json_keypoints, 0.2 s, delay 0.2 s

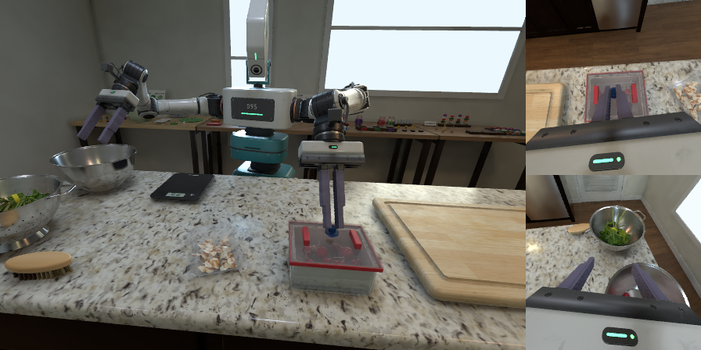R 657 -313 212, 70 -8 -71, -12 -99 0, 89. L 732 405 122, 55 19 -82, 33 -94 1, 13. Base. Camera 1171 401 391, -88 -29 -38, -33 95 2
{"right": {"points": [572.4, -303.5, 296.4, 663.1, -258.8, 211.7, 650.5, -367.6, 211.6]}, "left": {"points": [666.3, 382.1, 220.0, 737.3, 389.1, 122.2, 726.5, 420.0, 122.0]}, "base": [0.0, 0.0, 0.000]}

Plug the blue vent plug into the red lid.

{"right": {"points": [572.4, -303.5, 296.4, 663.1, -258.8, 211.6, 650.5, -367.6, 211.5]}, "left": {"points": [665.8, 381.1, 201.4, 736.0, 390.1, 103.5, 726.6, 416.9, 103.3]}}
